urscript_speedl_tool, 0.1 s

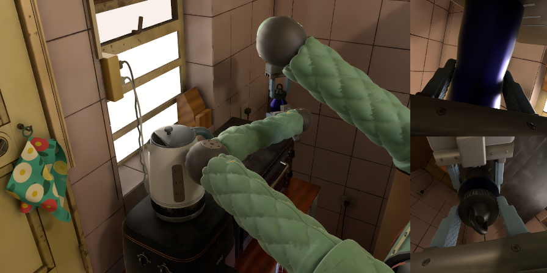R 271 588 1353, 0 100 0, -95 0 -33, 52. L 270 683 1358, -20 34 92, -98 0 -21, 64. Camera 800, -1 50 87, 100 3 0

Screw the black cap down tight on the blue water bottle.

speedl(in_tool([0.000, 0.000, 0.000, 0.00, 0.00, 0.00]), a=5) # right
rq_move(156) # right
speedl(in_tool([0.002, -0.002, -0.003, 0.06, -0.03, 0.02]), a=5) # left
rq_move(13) # left
